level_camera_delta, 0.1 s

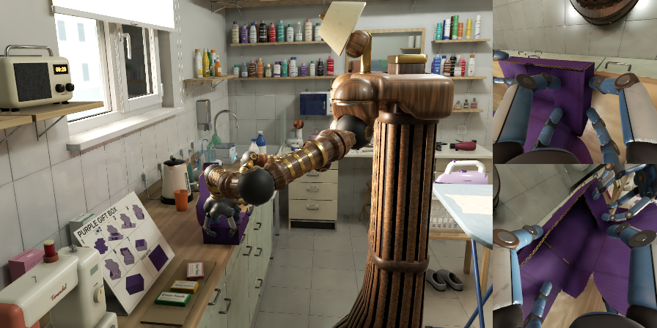R -90 668 1938, -34 64 -69, -94 -29 19, 162, tips 0 -91 179, 91 0 179, 1 91 179, -89 0 179. L -112 681 1708, 6 92 40, 60 28 -75, 80, tips 0 49 179, 49 -1 179, 1 -50 179, -49 0 179. Base. Camera 1631, -1 23 97, 100 3 0

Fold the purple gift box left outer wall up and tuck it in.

R500506501498500499498t500502501i500500500m501499500r471493492 L499512504468500504501t500500500i500500500m499499500r500499500 B500500500
